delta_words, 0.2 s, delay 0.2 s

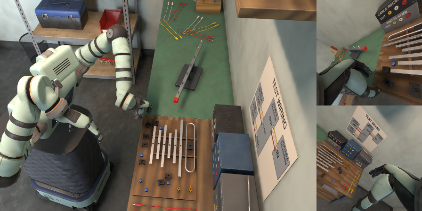R -228 680 471, 0 100 0, 95 0 -30, 81, tips 13 -10 103, 18 89 104, 3 90 105. L -72 1039 835, 0 100 0, -71 0 -71, 37, tips 13 -16 104, 18 -65 105, 4 -66 105. Base. Camera 1134, 0 76 65, 100 1 0

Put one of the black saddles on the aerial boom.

R right 1t500500500i500500500 L right 1 down 21 ccw 13 close 1t499502500i500500500m500502500 B500500500
